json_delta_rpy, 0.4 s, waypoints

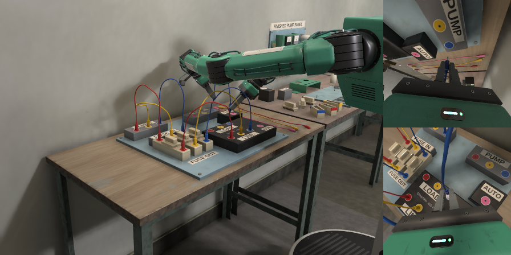R 520 287 119, 34 55 -76, 85 -53 0, 11. L 729 226 112, -19 -53 -83, 94 -35 0, 11. Base. Camera -567 1284 558, 76 -55 -34, -58 -81 2

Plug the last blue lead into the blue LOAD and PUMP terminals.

{"right": {"position": {"x": 0.5, "y": -2.8, "z": -16.0}, "rotation": {"roll": -0.6, "pitch": 0.4, "yaw": -0.5}, "grip": 0.00}, "left": {"position": {"x": 0.7, "y": 4.4, "z": -14.0}, "grip": 0.00}, "base": {"forward": 0.0, "left": -0.3, "turn_left": 0.0}}
